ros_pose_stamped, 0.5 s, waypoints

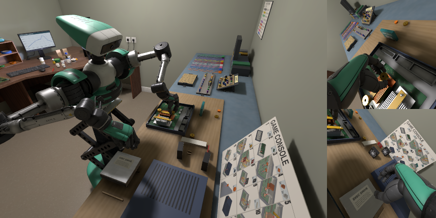R 398 -324 164, 0 0 -100, 91 42 0, 32, tips 15 23 125, 23 71 126, 6 70 126, -10 40 66, -22 39 60. L 468 89 78, 0 -1 -100, -38 -93 1, 20, tips 14 -29 125, 24 -64 126, 7 -64 126, -10 -40 66, -21 -39 60. Base. Camera 698 -702 644, -29 78 -55, 94 34 -1
right_pose: {position: {x: 0.3981, y: -0.3237, z: 0.1636}, orientation: {x: 0.541, y: 0.841, z: 0.000, w: 0.002}}
right_gripper: {position: 0.0321}
right_thumb: {thumb_x: 0.0152, thumb_y: 0.0233, thumb_z: 0.1246}
right_index: {index_x: 0.0233, index_y: 0.0707, index_z: 0.1259}
right_middle: {middle_x: 0.0058, middle_y: 0.0701, middle_z: 0.1255}
right_ring: {ring_x: -0.0099, ring_y: 0.0401, ring_z: 0.0664}
right_little: {little_x: -0.0216, little_y: 0.0388, little_z: 0.0596}
left_pose: {position: {x: 0.4679, y: 0.0892, z: 0.0777}, orientation: {x: 0.982, y: -0.191, z: 0.003, w: 0.004}}
left_gripper: {position: 0.0203}
left_thumb: {thumb_x: 0.0144, thumb_y: -0.0288, thumb_z: 0.1247}
left_index: {index_x: 0.0242, index_y: -0.0641, index_z: 0.1260}
left_middle: {middle_x: 0.0068, middle_y: -0.0641, middle_z: 0.1258}
left_ring: {ring_x: -0.0098, ring_y: -0.0402, ring_z: 0.0661}
left_little: {little_x: -0.0213, little_y: -0.0392, little_z: 0.0596}
base: {forward: 0.0000, left: 0.0000, turn_left: 0.000}

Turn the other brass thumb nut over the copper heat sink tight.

right_pose: {position: {x: 0.3979, y: -0.3238, z: 0.1632}, orientation: {x: 0.540, y: 0.841, z: 0.001, w: 0.001}}
right_gripper: {position: 0.0317}
right_thumb: {thumb_x: 0.0154, thumb_y: 0.0234, thumb_z: 0.1246}
right_index: {index_x: 0.0233, index_y: 0.0706, index_z: 0.1259}
right_middle: {middle_x: 0.0058, middle_y: 0.0702, middle_z: 0.1255}
right_ring: {ring_x: -0.0099, ring_y: 0.0400, ring_z: 0.0659}
right_little: {little_x: -0.0214, little_y: 0.0387, little_z: 0.0597}
left_pose: {position: {x: 0.4676, y: 0.0887, z: 0.0789}, orientation: {x: 0.991, y: -0.134, z: -0.002, w: 0.002}}
left_gripper: {position: 0.0026}
left_thumb: {thumb_x: 0.0161, thumb_y: -0.0416, thumb_z: 0.1205}
left_index: {index_x: 0.0228, index_y: -0.0600, index_z: 0.1233}
left_middle: {middle_x: 0.0060, middle_y: -0.0604, middle_z: 0.1230}
left_ring: {ring_x: -0.0097, ring_y: -0.0402, ring_z: 0.0612}
left_little: {little_x: -0.0208, little_y: -0.0392, little_z: 0.0565}
